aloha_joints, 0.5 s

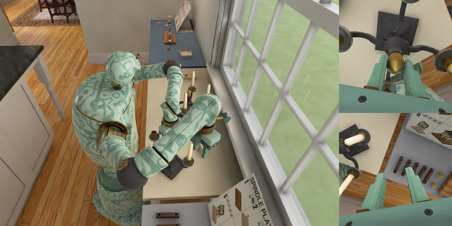R joints 153 57 -110 92 -123 150 -61, 433 -359 392, 0 0 -100, 58 -82 0, 34. L joints 122 -14 -91 87 -101 103 -159, 338 -152 212, 0 0 -100, -73 -69 0, 27. Torso joints 268. Base. Camera 295 -838 1023, 4 74 -68, 100 -5 0
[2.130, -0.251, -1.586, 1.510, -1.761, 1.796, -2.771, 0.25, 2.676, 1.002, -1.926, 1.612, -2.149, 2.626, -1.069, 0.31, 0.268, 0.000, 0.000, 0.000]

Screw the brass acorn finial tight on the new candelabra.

[2.138, -0.254, -1.587, 1.508, -1.762, 1.798, -2.788, 0.38, 2.676, 1.002, -1.926, 1.612, -2.149, 2.625, -1.069, 0.31, 0.268, 0.000, 0.000, 0.000]
